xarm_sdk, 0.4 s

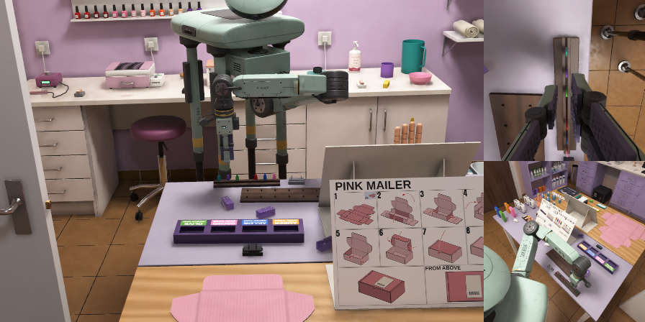R 388 -281 110, 0 1 -100, -84 55 0, 14. Base. Camera 1973 -1147 830, -80 47 -38, 52 86 -4
arm.set_servo_cartesian([388.0, -281.3, 109.6, 179.9, 0.7, -123.1])
arm.set_gripper_position(99)
base.move(0.0, 0.0, 0.0)

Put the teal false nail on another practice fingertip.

arm.set_servo_cartesian([372.8, -297.9, 77.0, 180.0, 0.3, -123.1])
base.move(0.1, 0.2, 0.0)
